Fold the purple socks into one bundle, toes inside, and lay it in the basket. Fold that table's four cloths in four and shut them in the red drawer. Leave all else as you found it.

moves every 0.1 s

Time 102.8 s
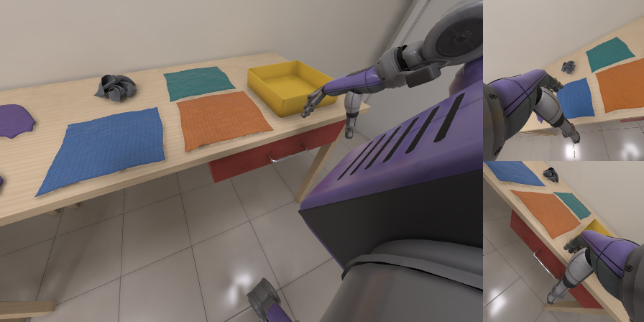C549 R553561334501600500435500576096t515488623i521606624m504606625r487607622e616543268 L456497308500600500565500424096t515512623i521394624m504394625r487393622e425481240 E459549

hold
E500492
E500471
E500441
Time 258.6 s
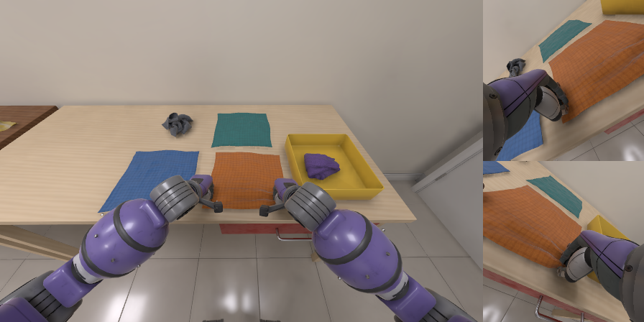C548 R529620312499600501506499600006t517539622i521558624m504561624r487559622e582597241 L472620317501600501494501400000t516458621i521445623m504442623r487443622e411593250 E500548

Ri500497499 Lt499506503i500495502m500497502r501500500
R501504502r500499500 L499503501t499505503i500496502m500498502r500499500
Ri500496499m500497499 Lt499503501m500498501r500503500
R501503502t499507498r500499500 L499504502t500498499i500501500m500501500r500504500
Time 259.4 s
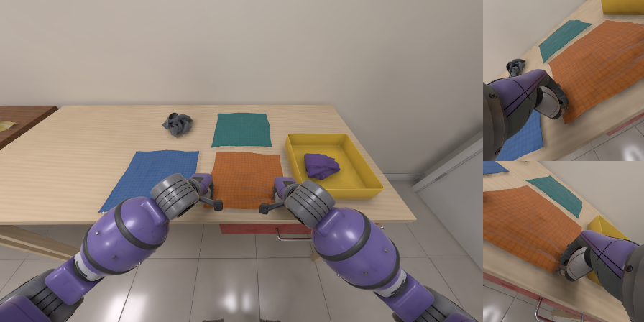C548 R529620313499600501506499600000t518542622i521557624m504557624r487556622e581597242 L472620318501600500494500400000t515456622i521447623m504445623r488446622e412593250 E500548

Rr500499500 Lm500501500r500501500
Rt499506498 L499504500t502495498
R501503500i500496499 Lt502494498i499503499r500501500
R500500501500500500500 L500500501500500500500t500506503i500497502m500498502r500502500
Rr500499500 Lt500503503i500499502m500501502r500505500
Ri500495499m501499500 Lt500501502i500501501
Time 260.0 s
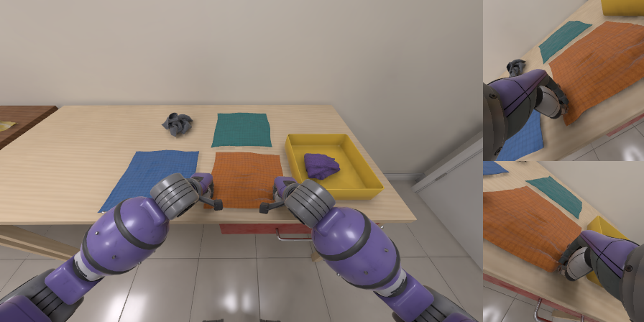C548 R529619313499600501506499600000t517543622i521557624m504557624r487555622e581597242 L472619318501600501493501400000t515458624i521446625m504445625r488449622e411593250 E500548

Lt500498501i500503501m500504501r500504500
Lt500496500i500504500m500504500
Rt500506498m500498500 Lt500496500i500506499m500505500
Ri500495498r500499500 Lt500495500m500505500
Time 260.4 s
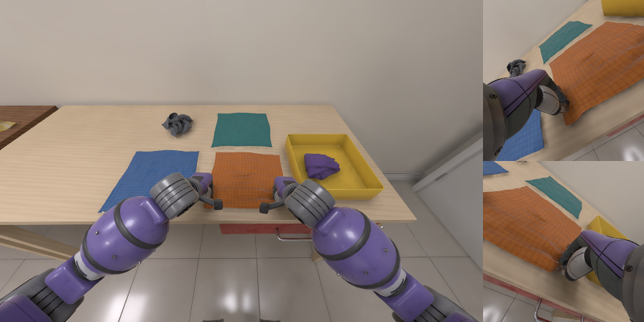C548 R529619313499600501506499600000t517543622i521557625m504557624r487555622e581597242 L472619318501600501493501400000t515458625i521448626m504449626r488453622e411593251 E500548

Ri500494498 Lt501493498m500502499
Rt499507498 Lt502486495i499511496m500505498
Lt502481493i498513495m500505497
Ri499494498m500498499 L500502500t502483494i498512495
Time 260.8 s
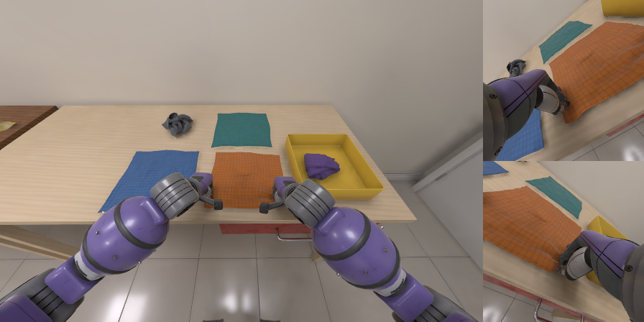C548 R529619314499600501506499600000t517543622i521557625m504556625r487554622e581597242 L473619318501600501493501400000t514456625i521449626m504452625r488453622e412593251 E500548

Rr500499500 L500499500t502492497i499505498m500499499r500496500
Ri499493498 L500497499501500501500t502499499i501501499m501497500r500495500
L501495499t501509500i500497499m500491501r500490500
L501496499501500500500t501504499i500498499m500496500r500496500
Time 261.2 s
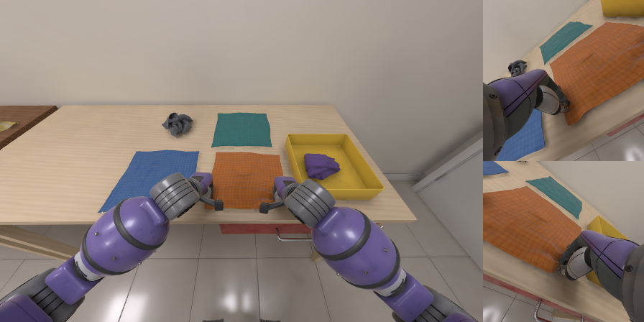C548 R529619313499600501506499600000t517543622i521557625m504556624r487553622e581597242 L473618317500600501493501400000t514457625i521447626m504450625r488449622e412593251 E500548

Rt500508497m500497499 L501497499t501508500i500493500m500492500r500493500
L501499499501500500500t500503500i500496500m500498500r500498500
L501500499t500507500i500493500m500493500r500493500
L501500498t500504500i500497500m500496500r500496500
